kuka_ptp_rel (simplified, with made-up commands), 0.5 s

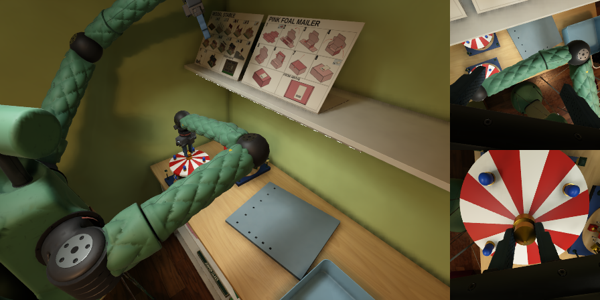R joints 98 13 -100 97 -84 81 -14, 711 160 231, 0 0 -100, 99 12 0, 29. L joints 131 22 -87 74 127 -95 18, 739 -27 830, 12 -33 -94, -71 -69 15, 110. Torso joints 722. Base. Camera 88 -685 968, 60 55 -58, 66 -75 -4

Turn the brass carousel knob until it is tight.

R: PTP_REL {A1 2.03, A2 -0.39, A3 -2.40, A4 -0.03, A5 1.86, A6 -2.20, A7 55.00}
R: GRIP(19.5)
L: PTP_REL {A1 -0.02, A2 -0.05, A3 -0.02, A4 -0.11, A5 0.00, A6 -0.03, A7 -0.06}
